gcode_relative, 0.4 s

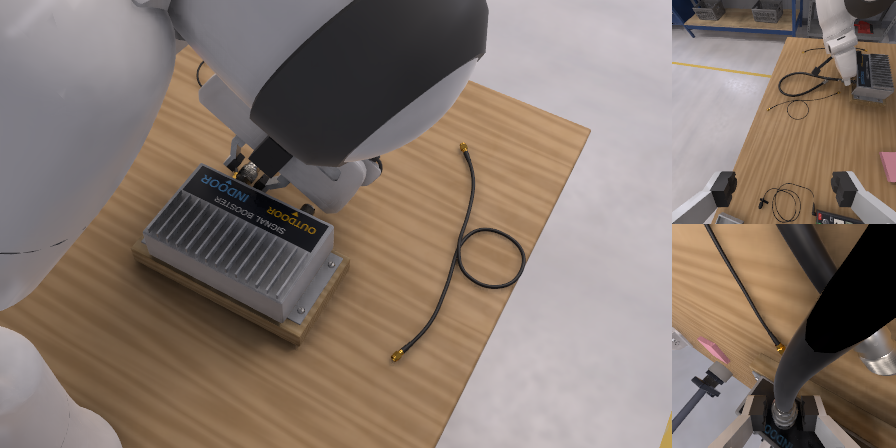R 429 -309 847, -50 41 -76, 9 -85 -51, 28. L 513 51 1084, 33 -67 -66, -93 -36 -9, 80. Camera 31 -690 1553, 47 31 -83, 58 -82 2

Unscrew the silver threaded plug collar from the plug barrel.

T1 G91 G1 X-0.8 Y2.1 Z-0.1 A-39.4 B-3.5 C1.5 S28.1
T2 G91 G1 X0.0 Y-1.0 Z0.0
